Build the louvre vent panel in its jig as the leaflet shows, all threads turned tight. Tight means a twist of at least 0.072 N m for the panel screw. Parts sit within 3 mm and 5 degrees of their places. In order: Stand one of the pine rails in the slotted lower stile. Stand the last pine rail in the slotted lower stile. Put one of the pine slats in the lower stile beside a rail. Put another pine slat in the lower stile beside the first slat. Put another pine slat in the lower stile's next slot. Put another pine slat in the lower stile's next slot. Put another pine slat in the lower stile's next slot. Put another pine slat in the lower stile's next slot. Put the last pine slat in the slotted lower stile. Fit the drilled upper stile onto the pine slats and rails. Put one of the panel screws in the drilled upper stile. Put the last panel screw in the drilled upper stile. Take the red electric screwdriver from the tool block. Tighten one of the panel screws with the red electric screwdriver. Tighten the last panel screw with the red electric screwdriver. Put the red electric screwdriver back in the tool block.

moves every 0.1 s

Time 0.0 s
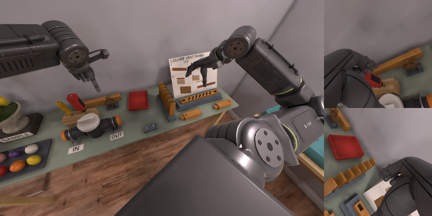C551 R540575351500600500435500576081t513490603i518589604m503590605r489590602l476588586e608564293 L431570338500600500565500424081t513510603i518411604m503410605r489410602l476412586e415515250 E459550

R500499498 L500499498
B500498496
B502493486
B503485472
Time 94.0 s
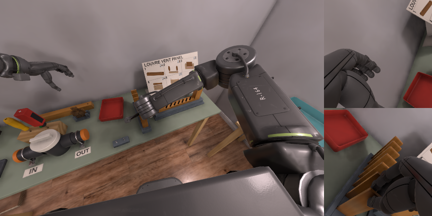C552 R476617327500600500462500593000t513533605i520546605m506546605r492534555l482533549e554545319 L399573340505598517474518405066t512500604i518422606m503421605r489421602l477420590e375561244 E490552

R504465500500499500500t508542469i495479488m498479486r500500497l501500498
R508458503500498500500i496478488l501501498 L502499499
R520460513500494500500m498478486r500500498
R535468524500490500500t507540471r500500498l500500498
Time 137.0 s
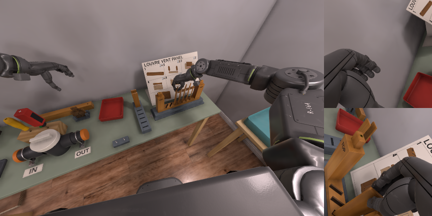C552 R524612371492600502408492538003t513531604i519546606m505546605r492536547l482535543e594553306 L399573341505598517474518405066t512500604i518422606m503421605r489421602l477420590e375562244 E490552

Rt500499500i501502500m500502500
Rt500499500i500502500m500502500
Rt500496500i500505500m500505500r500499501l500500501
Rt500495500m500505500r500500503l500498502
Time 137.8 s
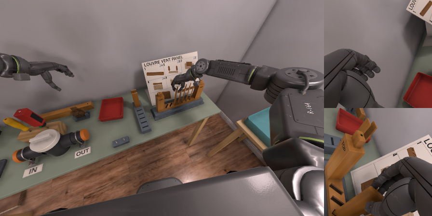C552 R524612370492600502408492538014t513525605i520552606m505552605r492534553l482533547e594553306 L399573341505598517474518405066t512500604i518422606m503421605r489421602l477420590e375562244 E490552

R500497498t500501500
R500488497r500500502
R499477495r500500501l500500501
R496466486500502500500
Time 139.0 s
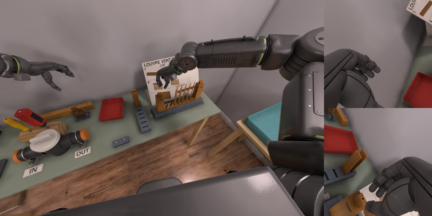C552 R500589352497600501425497566013t513526605i520552606m505552605r492534555l482532550e589531306 L399573341505598517474517405066t512500604i518422606m503421605r489421602l477420590e375562244 E490552

R427499495498526498500e422480524
R427505500499526498500e416489521
R430512506499525498500e413499517
R436525516499522499500e418513513
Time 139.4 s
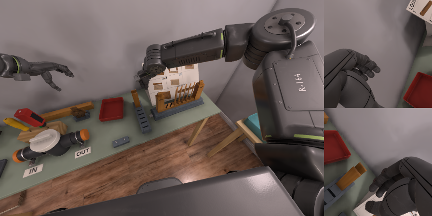C552 R477591353501600499445501584013t513526605i520552606m505552605r492534555l482532550e564526314 L399573341505598517474517405066t512500604i518422606m503421605r489421602l477420590e375562244 E490552

R445535524499518499500
R456543531499514499500
R465546533499511500500
R475542529500508500500
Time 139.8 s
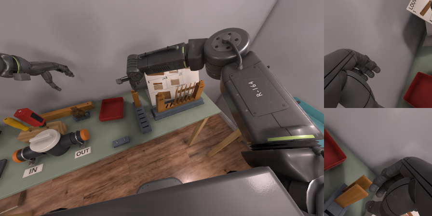C552 R463604363502600497458503591013t513526605i520552606m505553605r492534555l482532550e542535316 L399573341505598517474517405066t512500604i518422606m503421605r489421602l477420590e375562244 E490552

R483536522500506501500
R491531513
R497527507
R500524502501501500500e490517499
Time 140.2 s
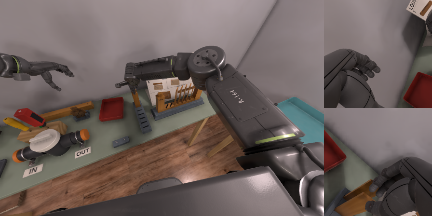C552 R459614367502600497462503592013t513526605i520552606m505553605r492534555l482532550e534544316 L399573340505598517474518405066t512500604i518422606m503421605r489421602l477420590e375562244 E490552

R502521501e492513499
R501515499e494507498
Re495505499
hold
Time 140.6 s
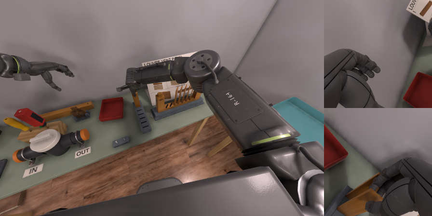C552 R459618368502600498462502593012t513526605i520552606m505550605r492534555l482532550e532547316 L399573341505598517474518405066t512500604i518422606m503421605r489421602l477420590e375562244 E490552

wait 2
Rm501504502
R502500500
Rm501505502
Rt500504500i500496500m500499501
R502500501499500500500t500506500i500494500m500496500
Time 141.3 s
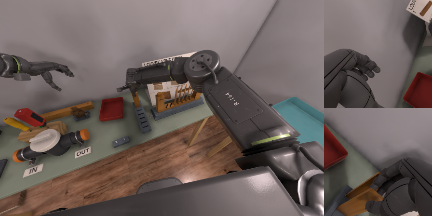C552 R459619368502600498462502593011t513527605i520551606m506550605r492534555l482532550e532547316 L399573341505598517474518405066t512500604i518422606m503421605r489421602l477420590e375562244 E490552

Ri500493500m500495500
Rt500506500i500493500m500494500
R502499500499500500500t501509497i499495498m499497498
R502499499t503527487i497488494m499489493r500500498l500501499
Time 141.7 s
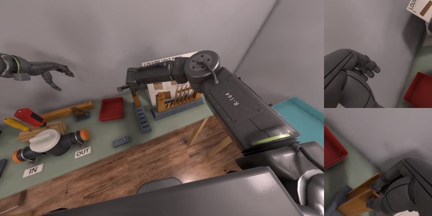C552 R459619368502600497462503593003t513530606i521545606m506545606r492534555l482532550e532547316 L399573341505598517474518405066t512500604i518422606m503421605r489421602l477420590e375562244 E490552

R502498499t506540474i495481489m498482488l500500498
R501488499t507542469i494478487m498480486r500500497
R501476499t507542469i494477487m497479486l501500498
R503462497t507541470r500500498l501500498
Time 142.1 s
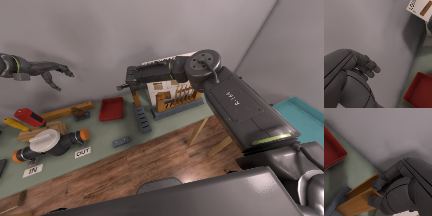C552 R460616368502600497462504593000t512533604i520545605m505545605r492534553l482533548e533546316 L399573340505598517474518405066t512500604i518422606m503421605r489421602l477420590e375562244 E490552

R506455494500498500500r500500498
R516453483500495501500r500500498l500500498e527467501
R527455473500492501500e542462500
R537458462501489502500r500500498l500500498e555461498
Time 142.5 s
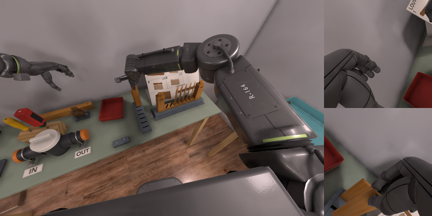C552 R463602364501600497459503591000t512533604i520545606m505545605r492533551l483533546e541536316 L399573340505598517474518405066t512500604i518422606m503421605r489421602l477420590e375562244 E490552

R544461455501486501500e562465495
R547463451501485501500e565468490
R549464451501484501500r500501498l500501499e566473486
R552468454500483502500e569480482
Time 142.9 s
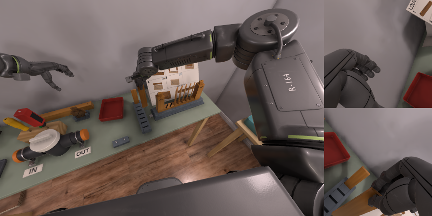C552 R476591351500600500445500584000t512534604i520545606m505545605r492534549l482533544e560525314 L399573340505598517474518405066t512500604i518422606m503421605r489421602l477420590e375562244 E490552

R555473461500481502500e572488478
R558484475501479502500
R558496491501477502500t508540471r499501499l500501499
R555511511501477502500
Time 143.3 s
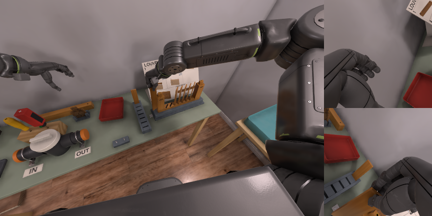C552 R493584342498600501429497570000t512533604i520545606m505545605r492534548l482534543e582523307 L399573341505598517474518405066t512500604i518422606m503421605r489421602l477420590e375562244 E490552

R551523529501478502500
R545533542501480502500
R540537548502482502500
R535538548502483502500
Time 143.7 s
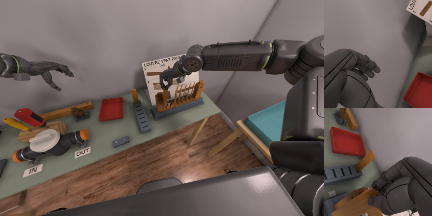C552 R507593352495600500415496552000t512533604i520545606m505545605r491535547l482535543e593535305 L399573341505598517474518405066t512500604i518422606m503421605r489421602l477420590e374562244 E490552

R531535545502485502500
R526529537502488501500
R519522527502491501500
R512513516
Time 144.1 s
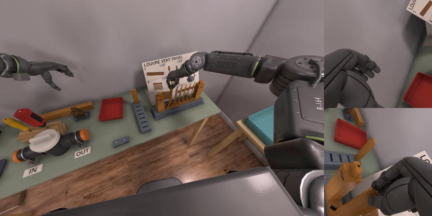C552 R516603365493600501408494540000t512533604i520545606m505545605r491535547l482535543e593546306 L399573340505598517474518405066t512500604i518422606m503421605r489421602l477420590e374562244 E490552

hold
hold
R501500500501499500500
hold
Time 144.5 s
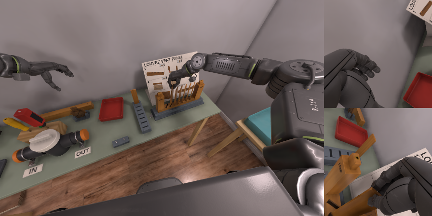C552 R517604367493600502408493537000t512533604i520545606m505545605r491535547l482535543e593548307 L399573340505598517474518405066t512500604i518422606m503421605r489421602l477420590e375562244 E490552

hold
hold
R500502498500501499500e497498502
R499506497e496496502
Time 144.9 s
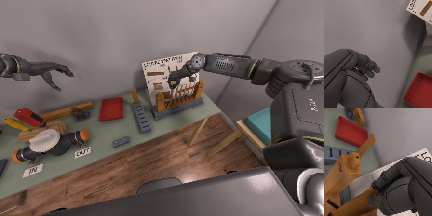C552 R517605367493600502407493537000t512533604i520545606m505545605r491535547l482535543e593548307 L399573341505598517474518405066t512500604i518422606m503421605r489421602l477420590e375562244 E490552

R499509497500501499500e496498502
R500510498e497503502 Le500499501
R500511499
R501513499
